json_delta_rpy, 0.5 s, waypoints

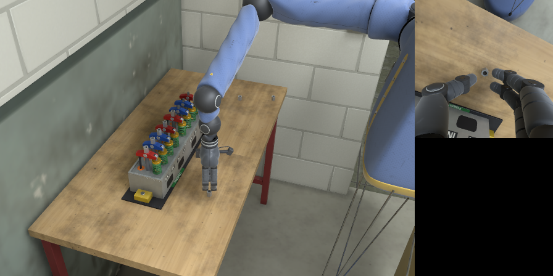R 673 29 66, 0 0 -100, -37 93 0, 27, tips 0 -26 176, 15 25 178, -15 24 178. Base. Camera 251 1156 1162, 29 -75 -60, -93 -36 0

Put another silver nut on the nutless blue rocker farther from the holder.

{"arm": {"position": {"x": 0.3, "y": -1.3, "z": -39.4}, "rotation": {"roll": 0.0, "pitch": 0.4, "yaw": -8.4}, "grip": 0.09, "thumb": {"thumb_x": 0.0, "thumb_y": 8.5, "thumb_z": -1.9}, "index": {"index_x": 0.0, "index_y": -7.5, "index_z": -1.9}, "middle": {"middle_x": 0.0, "middle_y": -8.0, "middle_z": -1.9}}, "base": {"forward": 0.1, "left": 0.0, "turn_left": 0.0}}
